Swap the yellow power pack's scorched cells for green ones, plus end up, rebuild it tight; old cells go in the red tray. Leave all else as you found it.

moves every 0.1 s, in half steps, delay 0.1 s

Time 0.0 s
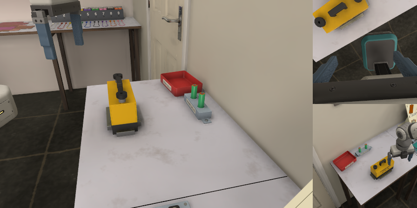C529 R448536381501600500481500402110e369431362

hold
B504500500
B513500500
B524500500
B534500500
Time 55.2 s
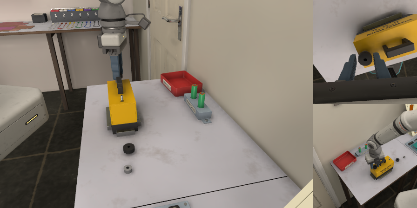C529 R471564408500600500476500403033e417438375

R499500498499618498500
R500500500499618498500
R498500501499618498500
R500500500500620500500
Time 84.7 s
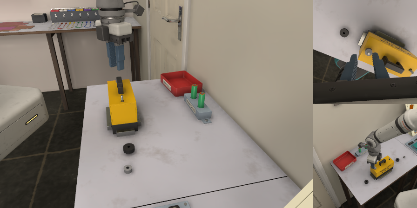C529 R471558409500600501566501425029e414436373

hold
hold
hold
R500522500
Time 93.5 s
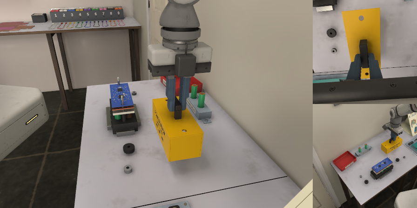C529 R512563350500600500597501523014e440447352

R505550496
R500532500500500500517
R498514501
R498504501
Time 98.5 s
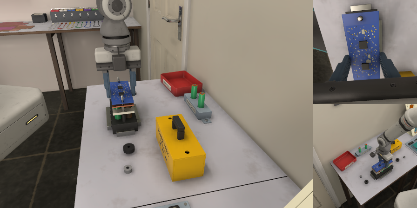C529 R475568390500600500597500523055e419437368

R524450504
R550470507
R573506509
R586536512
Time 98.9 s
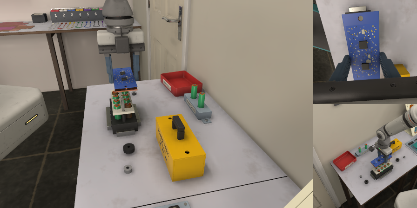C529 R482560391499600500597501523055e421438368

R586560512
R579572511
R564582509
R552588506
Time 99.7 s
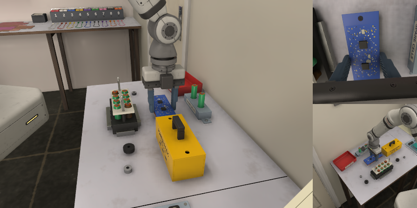C529 R505588394499600500597501523055e449458376

hold
R498504501500500500500
hold
hold
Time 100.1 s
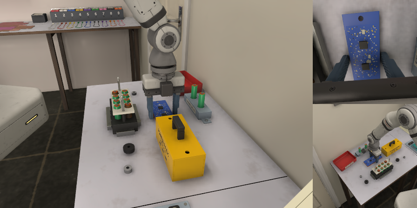C529 R505590394500600500597500523066e450459376

hold
R500482500
R498462501500502500460
R484440503500512500500
R466432508500524500500
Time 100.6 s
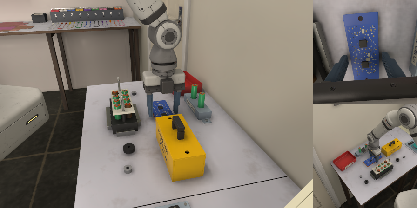C529 R505586394500600500598500521063e446455375

R452430510500532500500
R442432513500536500500
R440434514500536500500
R437438513498536501500
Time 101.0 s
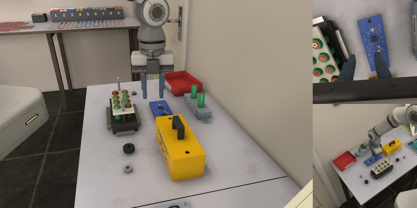C529 R495572397501600500600499499027e432445373

R435446514499538503500
R435452514501538502500
R434462514500538500500
R432476515500536500500
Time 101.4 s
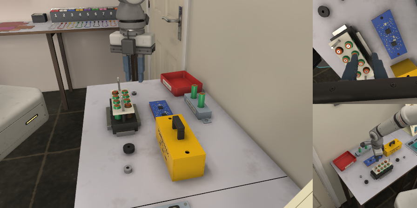C529 R482561399500600500596500473026e418438370

R438508514500534500500
R450536511501532502500
R470546506499524503500
R486538503498514501500
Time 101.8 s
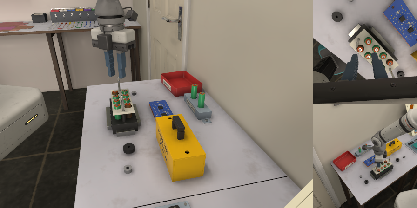C529 R470564402500600500587500451026e415437372

R496520500
R500508500
hold
hold
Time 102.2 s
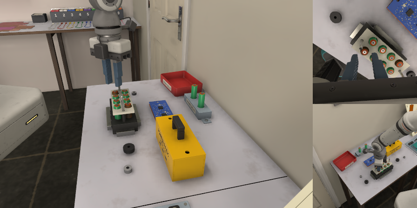C529 R469567402500600499585500447026e417438373

R500516500
R499532503
R499538503
R501530502
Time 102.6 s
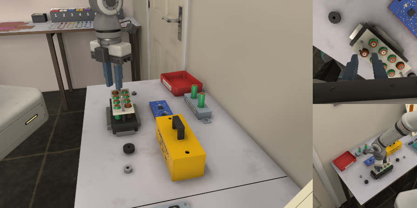C529 R469572402500600499585500448026e421439375

R499518498502502499500
hold
R500500500
R500498500500500500474
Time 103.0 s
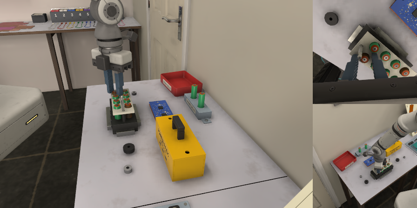C529 R469575402500600500585500447026e422440376

hold
hold
hold
hold
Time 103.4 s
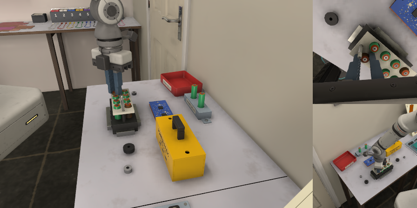C529 R469575402500600500585500447017e422440376

hold
R500484500
R500468500
R500446500
R501432502
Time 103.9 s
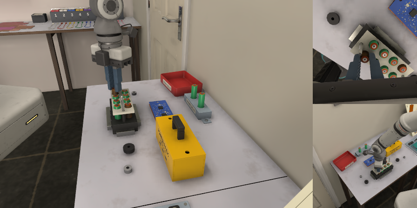C529 R469569402500600500585500447017e418438373

R501422502
R500420500
R501414502
R504404505
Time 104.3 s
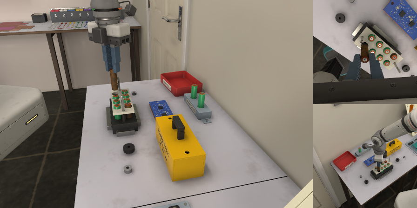C529 R469553402500600500585500447017e408434367

R512398512
R520398519
R536408534
R550424547
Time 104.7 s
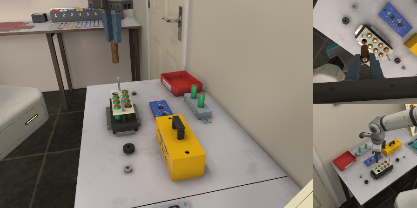C529 R473532406500600500585500447017e401432364

R564460562
R574492571
R576524574
R572542572
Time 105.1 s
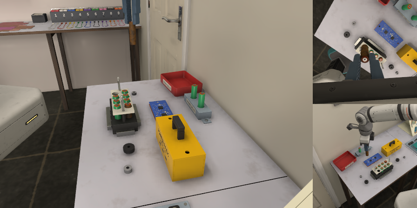C529 R487528420500600500585500447017e414437373

R568556567
R566562563
R563570561
R560572560
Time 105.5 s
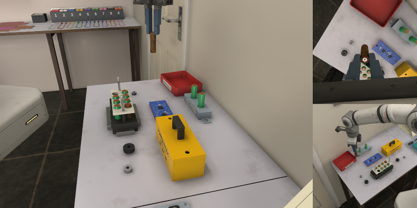C529 R500540433500600500585500447017e429447385

R558576556
R557578554
R554582552
R550584549
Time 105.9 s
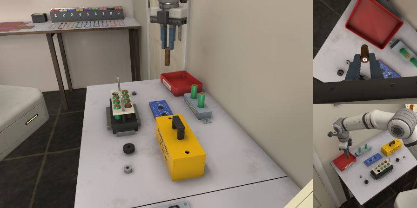C529 R512556445500600500585500447017e443461396

R542580542
R534572533
R518562518
R505554506500500500511
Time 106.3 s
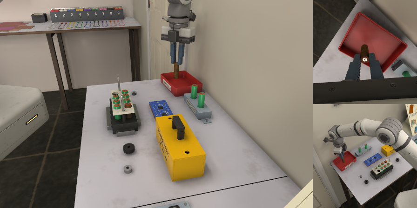C529 R519573452500600500585500447017e451474402

R500532500
R499512498
hold
hold
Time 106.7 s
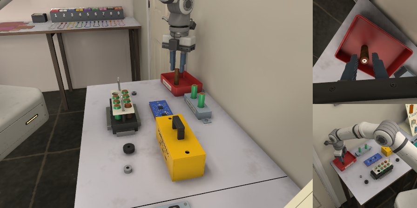C529 R519576451500600500585500447028e452476403

hold
hold
R500488500
R500476496500500500503
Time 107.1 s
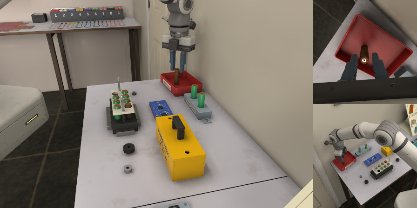C529 R519575451500600500585500447028e452475403

R507462474
R514460446
R524464422
R527472409
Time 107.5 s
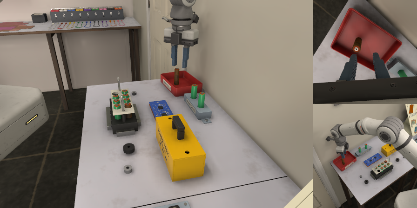C529 R522568442500600500585500447031e451470397

R529480404
R528488402
R530496406
R527502414
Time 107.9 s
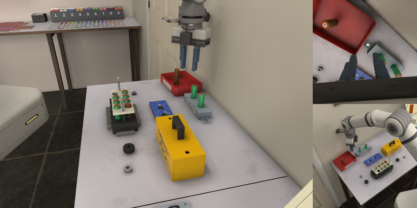C529 R528565422500600500585500447031e453466387

R519510438
R509514463
R504512485
hold
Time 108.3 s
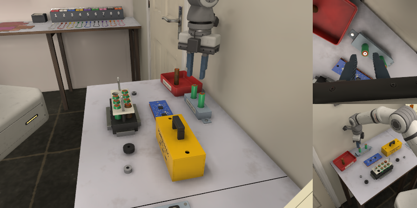C529 R531567413500600500585500447031e454466382

hold
hold
R498518501
R496536500
R496540500
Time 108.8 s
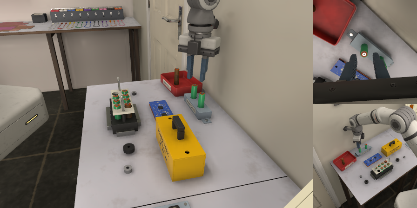C529 R530571413500600500585500447031e455467383

R497528499
R499514498
hold
hold
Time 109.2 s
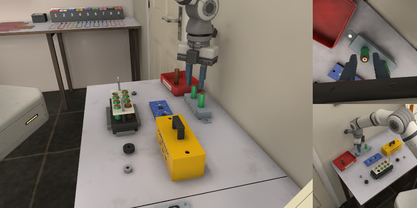C529 R530575413500600500585500447031e456468383

R500498500502500499469
hold
hold
hold
hold
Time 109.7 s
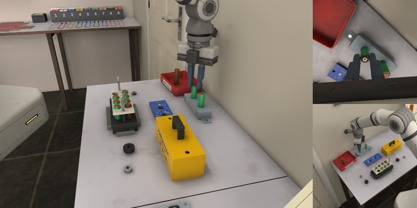C529 R530574413500600500585500447017e456468383

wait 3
R498490501
R498478501
R500464500
R497454499
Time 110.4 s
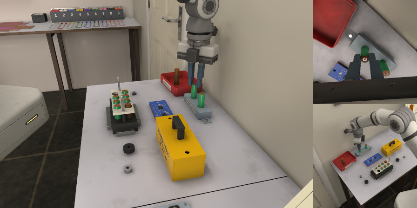C529 R530572413500600500585500447017e455466383

R478440495
R452430492
R428426488
R416428487
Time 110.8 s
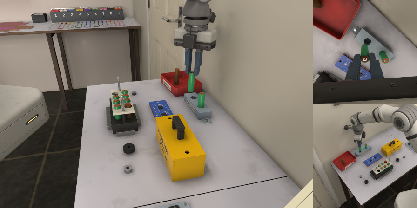C529 R524559412500600500585500447017e446456380

R408432485
R404436485
R401442484
R398448483
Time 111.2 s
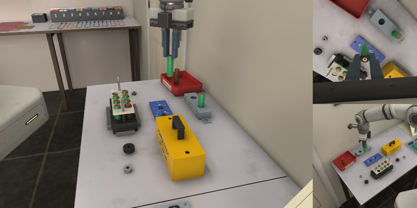C529 R505546409501600501585500447017e428442374

R394458483
R391472482
R393498481
R398526483
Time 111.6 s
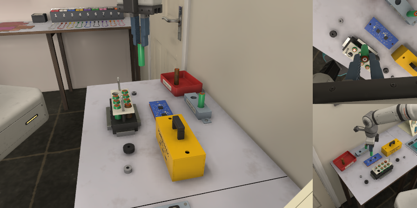C529 R484539405501600501585500447017e410434367

R422560487
R449580491
R475576494
R490552498
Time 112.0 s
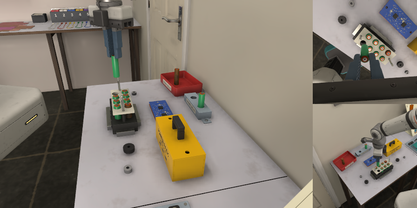C529 R470551403500600500585500447017e408434368

R497524499
hold
R500500500
hold
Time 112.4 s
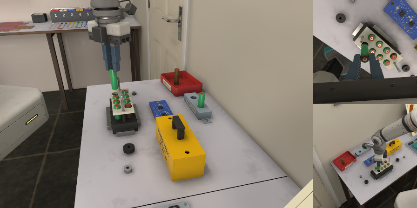C529 R469556402500600500585500447017e410434369

R500500500
R500510500
R499520498
R500526500
R502526499
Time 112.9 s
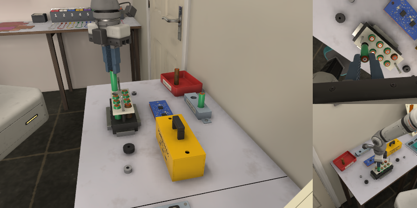C529 R469559402500600500585500447017e412435370

hold
R500506500
hold
hold
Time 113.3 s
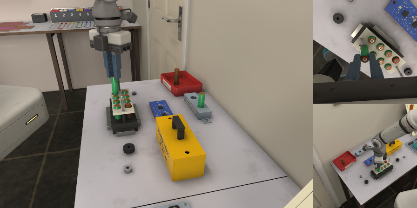C529 R469562402500600500585500447017e413436371

R500514500
R500532500
R500548500
R500552500
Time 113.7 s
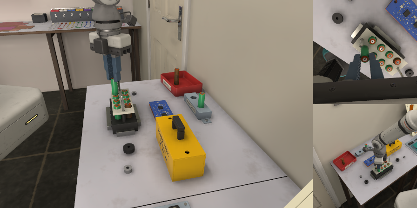C529 R469566402500600500585500447017e417438373

R500544500
R500530500
R500514500
hold
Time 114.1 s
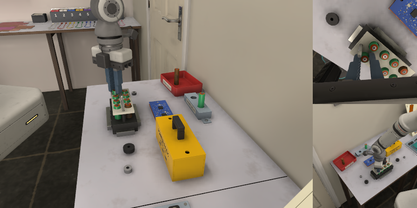C529 R469574402500600500585500447017e422440376

R500500500
hold
R500500500500500500510
R500500500500500500507
hold
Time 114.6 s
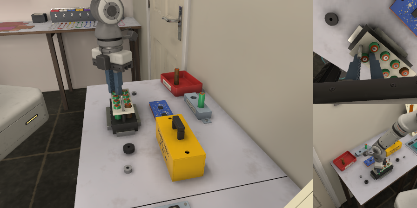C529 R469575402500600500585500447022e422440376

hold
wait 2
R500496500
R500488500
R503474496500500500503
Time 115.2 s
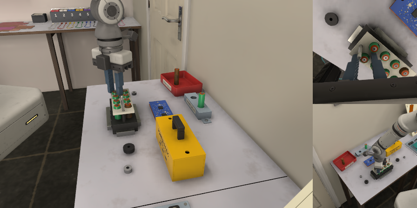C529 R469574402500600500585500447024e422440375

R511458481
R524444462
R536442440
R541452429
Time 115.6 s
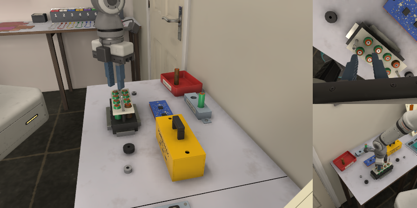C529 R472565397500600501585500447027e416437369

R543486428
R537518438
R524538462
R510534484
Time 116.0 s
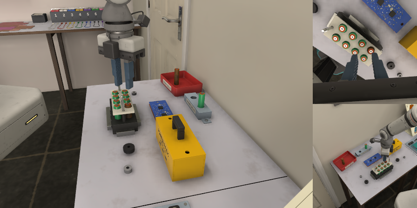C529 R480564384500600501585501447027e421438365

R501520497
hold
hold
hold
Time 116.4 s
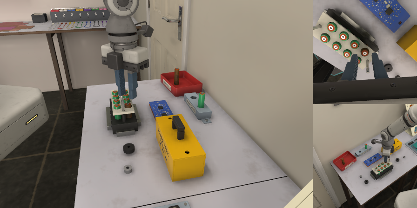C529 R481567383500600500585500447027e423439365

R499516498
R499532498
R499538498
R500530500
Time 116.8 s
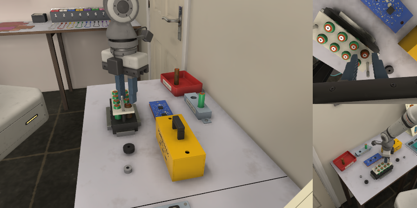C529 R481573383500600500585500447027e426440366

R498518501
hold
R500500500
R500498500500498500473
hold
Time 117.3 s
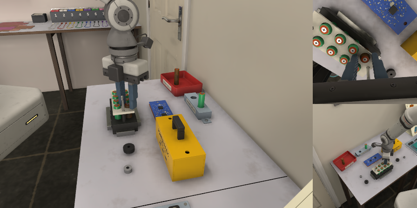C529 R481575383500600500585500447027e428441367

R500500500
hold
hold
hold
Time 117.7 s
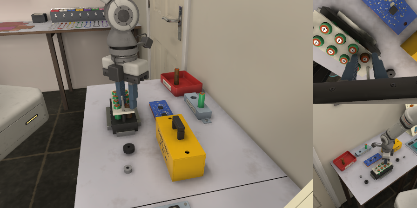C529 R481575383500600500585500448019e428441367

hold
hold
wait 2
R500474500
R500446500
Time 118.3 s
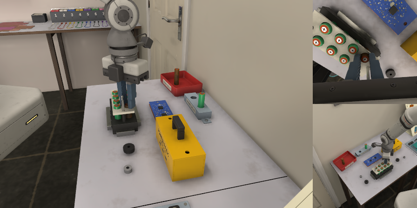C529 R481575383500600500585500448017e427441367

R500418500
R504412505
R524430531
R544458559
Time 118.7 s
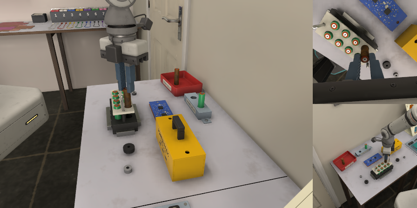C529 R481559383500600500585500448017e417436364

R560488582
R567506588
R566516590
R566520590
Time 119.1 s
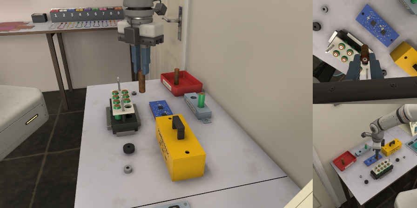C529 R493556399500600500585500448017e428442373

R566522590
R567526588
R566528586
R564530587
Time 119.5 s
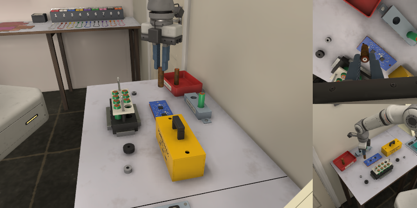C529 R507561418499600500585500448017e440453384

R564534587
R563538583
R552540570
R539538552
